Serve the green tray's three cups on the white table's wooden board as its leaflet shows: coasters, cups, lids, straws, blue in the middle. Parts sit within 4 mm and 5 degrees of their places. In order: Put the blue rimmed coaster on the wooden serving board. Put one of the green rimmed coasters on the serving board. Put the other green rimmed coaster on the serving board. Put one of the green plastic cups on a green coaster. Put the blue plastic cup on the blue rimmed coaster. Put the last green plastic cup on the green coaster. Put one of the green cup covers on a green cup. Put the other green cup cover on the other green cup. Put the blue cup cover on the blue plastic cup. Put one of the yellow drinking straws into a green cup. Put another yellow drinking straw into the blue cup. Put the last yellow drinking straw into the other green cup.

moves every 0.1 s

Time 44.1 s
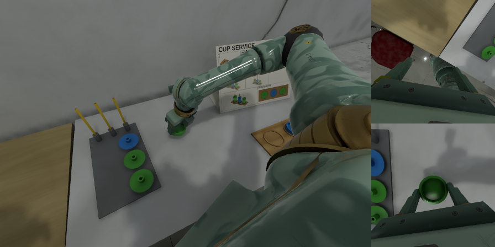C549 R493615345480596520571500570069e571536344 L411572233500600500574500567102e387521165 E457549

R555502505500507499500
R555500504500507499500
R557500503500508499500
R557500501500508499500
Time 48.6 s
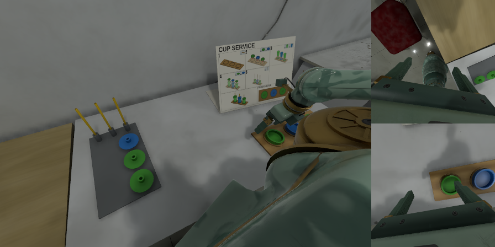C549 R576605339491598518590500545102e625521278 L397569206501600501523499597102e399535137 E457549

R458476497496494498500e492493533 L492498474499483500500
R458475498495493498500e491495536 L491499475500483500500
R459474499495493498500e489498538 L490499475500483500500
R459473499496494498500e486502540 L491498474499483500500
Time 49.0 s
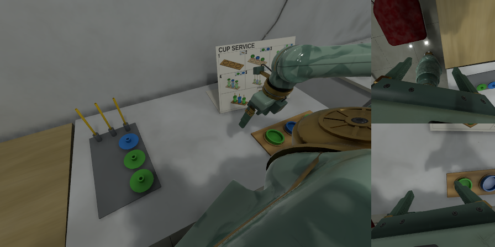C549 R558593338494599511585499553102e620519294 L393568195501600501496499600102e406542130 E457549

R459473496496494498500e484506541 L491498474499483500500
R459474493495494498500e480510544 L491499475499483500500
R459475489495494497500e476518548 L492499475500485500500
R459478485496494497500 L493500477500488500500
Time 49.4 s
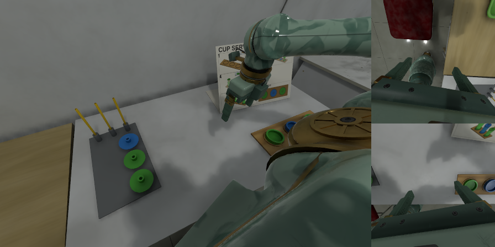C549 R542583335497600505580500560102e612523313 L390568185501600500473500596102e415542123 E457549

R463481483497495498500 L495500482499492500500
R469484484497496499500 L497500486
R478489489 Le507497495
R486493493 L500500498
